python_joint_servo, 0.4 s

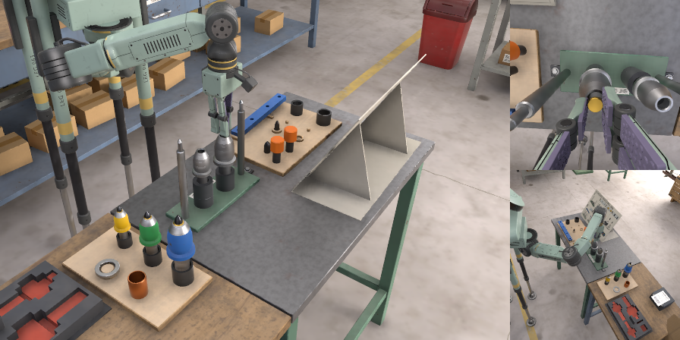R joints 45 109 -71 96 -69 106 36, 704 57 991, 0 0 -100, 36 -93 0, 16. Torso joints 582. Base. Camera 1595 -533 1633, -64 49 -59, 60 80 2
arm.servo_j([0.778, 1.895, -1.244, 1.668, -1.202, 1.848, 0.631])
arm.gripper.move(0.016)
torso.move(0.582)
base.move(0.000, 0.000, 0.000)

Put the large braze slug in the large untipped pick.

arm.servo_j([0.778, 1.891, -1.247, 1.673, -1.206, 1.844, 0.633])
arm.gripper.move(0.000)
